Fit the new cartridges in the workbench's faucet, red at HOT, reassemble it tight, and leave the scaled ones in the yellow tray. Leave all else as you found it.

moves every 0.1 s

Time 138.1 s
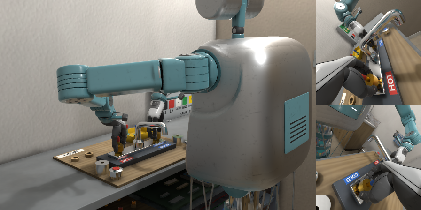C513 R499616624500600500453500412031t514523624i524569625m507570625e574553661 L464616586500600500466500406030t516476624i524431626m506430625e446542498

R499501500500532500500e518485510 L500501501500533500500
R499501500500533500500 L501501500500534500500
R500501500500535500500 L501500500500535500500
R500501500499536500500t502512497e512497505 L501500500500536500500e501509525
R500501500499536500500t502514497i500495499m499494499 L501500500500537500500
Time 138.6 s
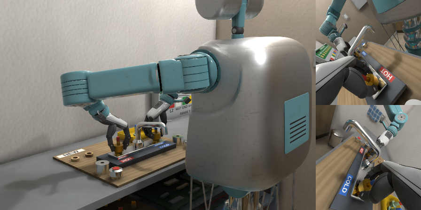C513 R499616624500600501413501450031t514523624i524569625m507570625e581547665 L464616587500600500421500438030t516476624i524431626m506431624e446547507

R500501500500538500500t502516496i499494499m499493498 L501500500500539500500
R500501500500541500500 L501500500500540500500
R499501500500545500500 L501501500500544500500t500485497m500505499e509501542
R499501501500551500500 L501501500500550501500
R499501501500556500500 L501501500500555501500
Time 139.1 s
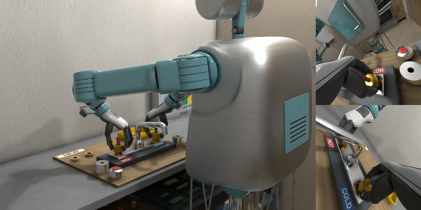C513 R499616624500600499403500524031t514524624i524569625m506570625e581557662 L464616587500600500401500511030t516477624i524431625m506431625e450549527

R499501501501558500500 L500501500500557501500e518497547
R499500501501556499500t502509498i500497499m500496499 L500501500499556501500t500491498i499504499m500502499
R500500501501552499500t500501500i500499500m500499500 L500501500499551501500t500499500i500501500m500501500
R500500500501532499500t500499500i500501500m500501500 L500501501500531501500t500501500i500499500m500499500
R500500500501495499500i500502500m500502500e501496503 L500501500500495501500t499501500i500498500m500498500
